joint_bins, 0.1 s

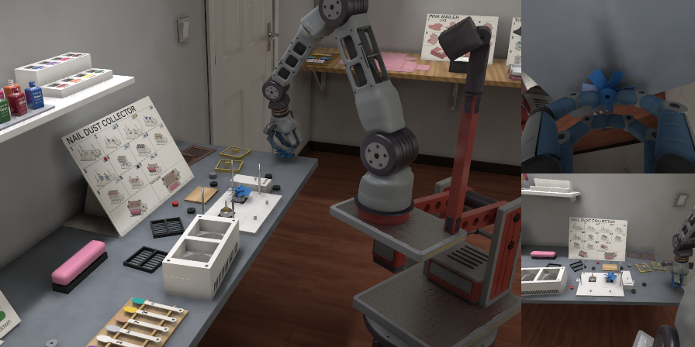R joints 82 21 123 -25 38 17, 316 -453 814, -25 -5 -97, 20 -98 0, 22, tips 18 -19 131, 18 19 131, -18 6 130, -18 -7 129. Torso joints 276. Base. Camera 1489 955 1530, -55 -73 -40, -80 60 0

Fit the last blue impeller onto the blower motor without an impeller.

118 120 130 131 135 131 13 128 128 128 128 128 128 128 128 128 128 128 128 128 128 128 128
